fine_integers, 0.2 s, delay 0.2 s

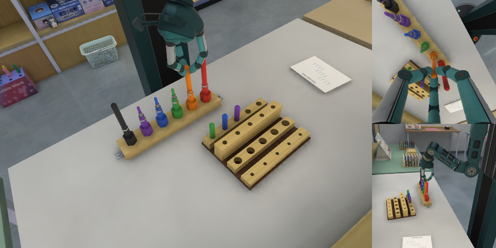R 323 -150 170, 0 0 -100, -30 95 0, 9, tips 0 -13 152, 11 6 152, -12 7 152. Camera 746 -411 546, -56 31 -77, 59 80 -11
32305,-15046,16983,-4824,30998,-15,943,0,-1269,15207,1121,647,15203,-1162,671,15199

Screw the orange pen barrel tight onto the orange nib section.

32384,-15014,17074,3765,31170,-85,0,0,-1245,15231,1124,599,15198,-1122,627,15184
